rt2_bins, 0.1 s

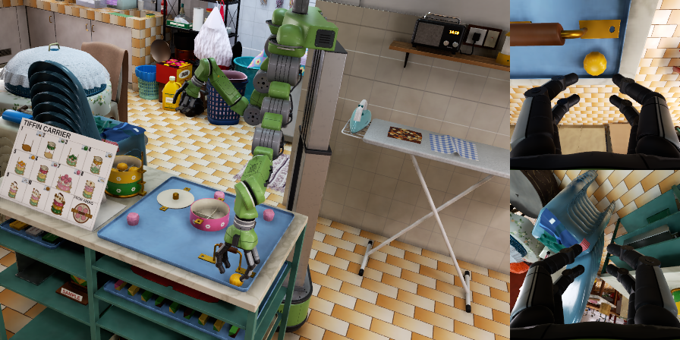R 516 -265 992, 52 -9 -85, -39 86 -33, 35, tips 18 -26 147, 18 25 146, -18 25 146, -18 -26 146. L 203 792 886, 6 13 -99, -91 43 0, 49, tips 19 33 147, 18 -33 147, -18 -32 146, -18 32 146. Base. Camera 255 1835 1761, -6 -89 -46, -99 1 11

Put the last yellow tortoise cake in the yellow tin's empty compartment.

0 128 128 128 128 128 128 183 128 128 128 128 128 128 128 128 128 128 128 128 128 128 120 130 127 130 155 128 128 128 128 128 128 128 128 128 128 128 128 128 128 128
